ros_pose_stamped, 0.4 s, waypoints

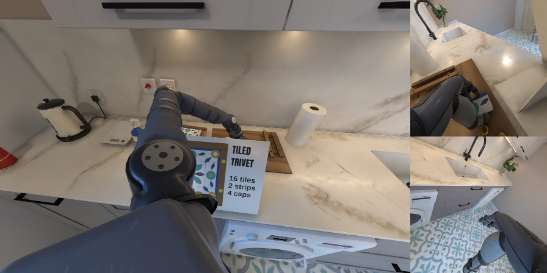R 425 -439 278, 0 0 -100, 100 0 0, 96, tips 15 -12 123, 21 106 124, 4 106 125, -13 107 122, -28 104 102. L 449 391 23, -20 -28 -94, -83 56 0, 28, tips 16 -16 124, 15 -74 125, 6 -44 71, -10 -40 63, -21 -39 57. Base. Head 66 43. Camera 84 75 602, 30 67 -68, 91 -41 0
right_pose: {position: {x: 0.4247, y: -0.4388, z: 0.2777}, orientation: {x: -0.707, y: -0.707, z: 0.000, w: 0.000}}
right_gripper: {position: 0.0960}
right_thumb: {thumb_x: 0.0149, thumb_y: -0.0120, thumb_z: 0.1231}
right_index: {index_x: 0.0211, index_y: 0.1056, index_z: 0.1242}
right_middle: {middle_x: 0.0039, middle_y: 0.1063, middle_z: 0.1253}
right_ring: {ring_x: -0.0126, ring_y: 0.1067, ring_z: 0.1216}
right_little: {little_x: -0.0282, little_y: 0.1044, little_z: 0.1022}
left_pose: {position: {x: 0.4489, y: 0.3907, z: 0.0230}, orientation: {x: 0.460, y: -0.871, z: 0.081, w: 0.155}}
left_gripper: {position: 0.0277}
left_thumb: {thumb_x: 0.0156, thumb_y: -0.0162, thumb_z: 0.1243}
left_index: {index_x: 0.0146, index_y: -0.0739, index_z: 0.1251}
left_middle: {middle_x: 0.0063, middle_y: -0.0438, middle_z: 0.0711}
left_ring: {ring_x: -0.0101, ring_y: -0.0404, ring_z: 0.0633}
left_little: {little_x: -0.0208, little_y: -0.0390, little_z: 0.0569}
base: {forward: 0.0000, left: 0.0000, turn_left: 0.000}
head: {pan: 1.150, tilt: 0.752}

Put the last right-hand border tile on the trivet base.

right_pose: {position: {x: 0.4249, y: -0.4385, z: 0.2778}, orientation: {x: -0.707, y: -0.707, z: 0.000, w: 0.000}}
left_pose: {position: {x: 0.4205, y: 0.4118, z: 0.0604}, orientation: {x: 0.389, y: -0.905, z: 0.068, w: 0.160}}
left_gripper: {position: 0.0129}
left_thumb: {thumb_x: 0.0157, thumb_y: -0.0312, thumb_z: 0.1222}
left_index: {index_x: 0.0161, index_y: -0.0603, index_z: 0.1224}
left_middle: {middle_x: 0.0063, middle_y: -0.0438, middle_z: 0.0667}
left_ring: {ring_x: -0.0101, ring_y: -0.0404, ring_z: 0.0596}
left_little: {little_x: -0.0207, little_y: -0.0398, little_z: 0.0535}
